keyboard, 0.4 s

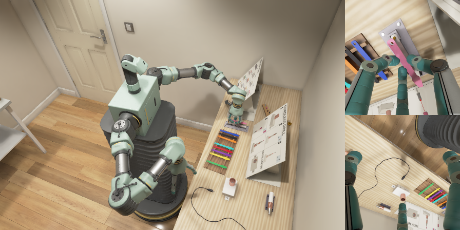R -51 1035 561, 0 100 0, 30 0 95, 142, tips 0 -82 147, 71 41 147, -71 41 147. L 333 1241 1074, 0 100 1, 38 -1 92, 15, tips 0 17 147, 12 -8 146, -13 -8 146. Base. Camera 2101, -6 73 68, 100 8 0

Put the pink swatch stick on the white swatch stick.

L> d1 f5 s1 x15
